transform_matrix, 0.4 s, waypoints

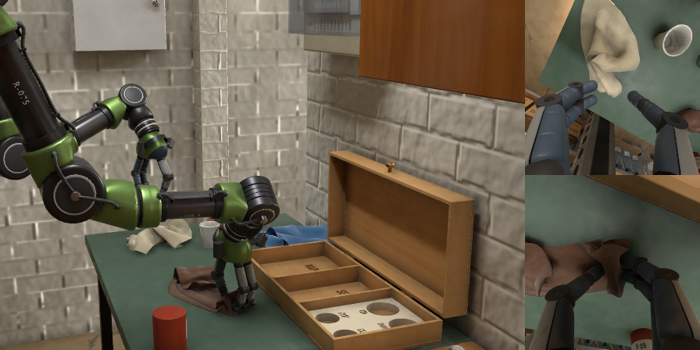R 523 -144 19, 0 1 -100, 39 -92 -1, 21, tips 0 -20 145, 12 18 146, -12 19 147. L 462 309 146, 0 -1 -100, 53 -85 1, 42, tips 0 30 146, 12 -29 146, -12 -29 146. Base. Camera 109 -1396 586, 35 91 -23, 93 -36 0
right matrix: 0.921 0.389 -0.004 0.523 0.389 -0.921 0.011 -0.144 0.001 -0.012 -1.000 0.019; gripper: 0.021; thumb: 0.000 -0.020 0.145; index: 0.012 0.018 0.146; middle: -0.012 0.019 0.147
left matrix: 0.846 0.533 0.001 0.462 0.533 -0.846 -0.006 0.309 -0.002 0.006 -1.000 0.146; gripper: 0.042; thumb: 0.000 0.030 0.146; index: 0.012 -0.029 0.146; middle: -0.012 -0.029 0.146
base: 0.000 0.000 0.000

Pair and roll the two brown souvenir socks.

right matrix: 0.921 0.389 -0.004 0.521 0.389 -0.921 0.010 -0.139 0.000 -0.011 -1.000 0.017; gripper: 0.008; thumb: 0.000 -0.013 0.145; index: 0.012 0.011 0.147; middle: -0.012 0.011 0.147
left matrix: 0.854 0.521 -0.001 0.462 0.520 -0.854 -0.008 0.310 -0.005 0.006 -1.000 0.146; thumb: 0.000 0.031 0.146
